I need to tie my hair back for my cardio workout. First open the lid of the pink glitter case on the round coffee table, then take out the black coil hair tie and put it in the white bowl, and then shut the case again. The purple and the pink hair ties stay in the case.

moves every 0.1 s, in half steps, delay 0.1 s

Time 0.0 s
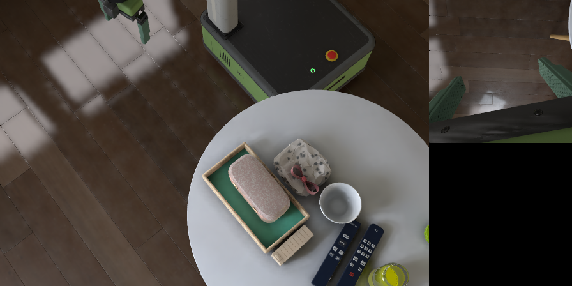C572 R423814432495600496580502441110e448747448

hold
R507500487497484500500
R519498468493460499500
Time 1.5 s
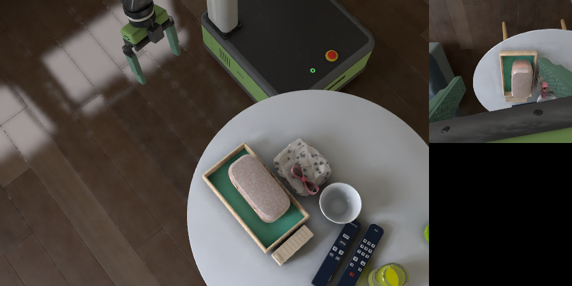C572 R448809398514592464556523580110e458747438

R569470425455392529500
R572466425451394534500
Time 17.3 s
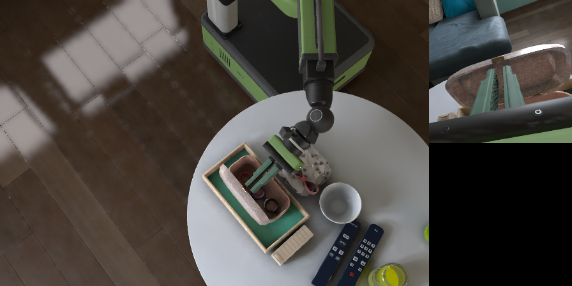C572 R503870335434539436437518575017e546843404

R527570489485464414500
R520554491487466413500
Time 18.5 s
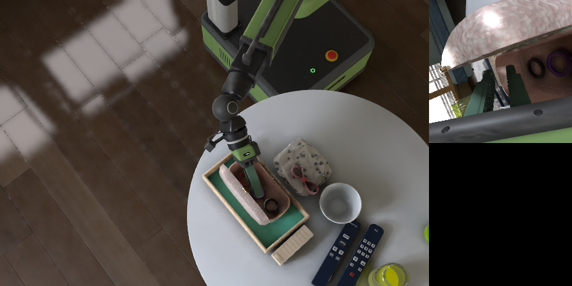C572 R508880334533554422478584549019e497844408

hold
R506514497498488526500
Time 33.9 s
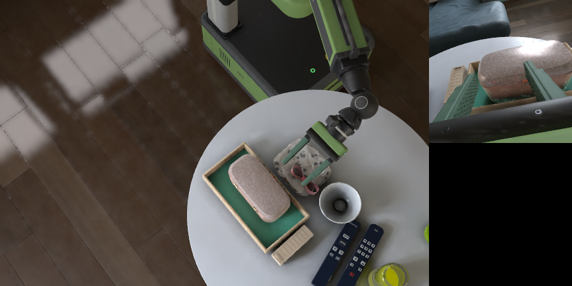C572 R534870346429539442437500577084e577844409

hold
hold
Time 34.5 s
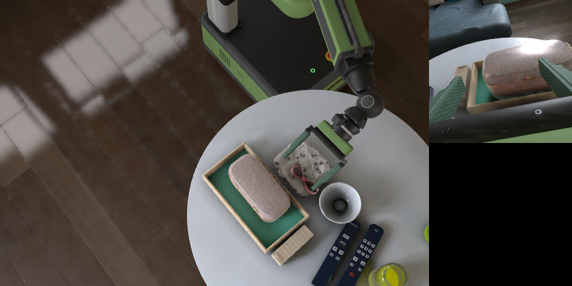C572 R535869346429539442437500577109e577843409

hold
hold
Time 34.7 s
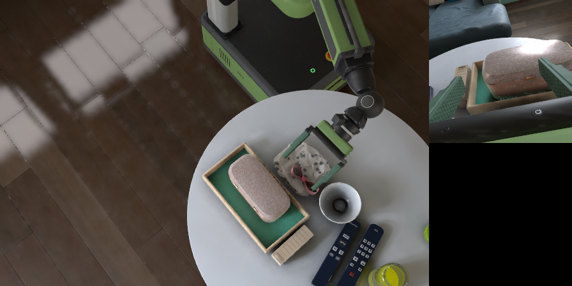C572 R535869346429539442437500577109e577843409

hold
hold
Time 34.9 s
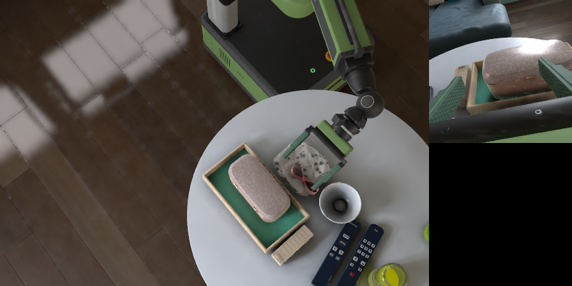C572 R535869346429539442437500577109e577843409

done
